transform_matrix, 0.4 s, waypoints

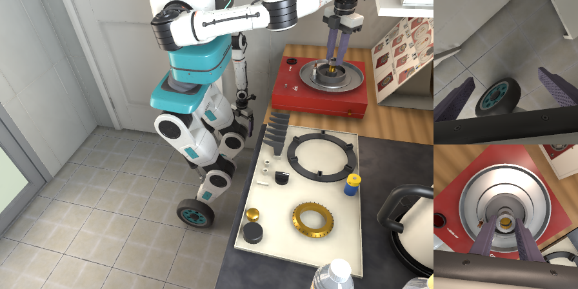R 523 55 935, 0 0 -100, 69 -72 0, 37. L 100 319 288, -2 -6 -100, 88 -48 1, 128. Base. Camera 463 -1016 1512, -27 67 -69, 95 30 -8
right matrix: 0.720 0.694 0.003 0.523 0.694 -0.720 -0.004 0.055 0.000 0.005 -1.000 0.935; gripper: 0.037
left matrix: 0.475 0.880 -0.024 0.100 0.878 -0.475 -0.060 0.319 -0.064 0.007 -0.998 0.288; gripper: 0.128
base: 0.000 0.000 0.000

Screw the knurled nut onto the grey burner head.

right matrix: 0.720 0.693 0.003 0.523 0.693 -0.720 -0.004 0.055 0.000 0.005 -1.000 0.925; gripper: 0.027
